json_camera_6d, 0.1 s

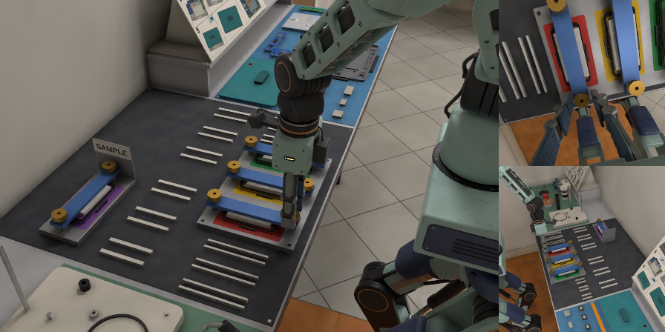R 79 79 920, 0 78 62, 34 -59 74, 37. Base. Camera 1477, 0 -79 -62
{"arm": {"position": [0.079, 0.079, 0.920], "rotation": [-0.941, -0.212, 0.263, 0.338, -0.587, 0.736], "gripper": 0.037}, "base": [0.000, 0.000, 0.000]}

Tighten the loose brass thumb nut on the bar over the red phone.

{"arm": {"position": [0.076, 0.066, 0.912], "rotation": [-0.952, -0.191, 0.237, 0.305, -0.594, 0.744], "gripper": 0.037}, "base": [0.000, 0.000, 0.000]}
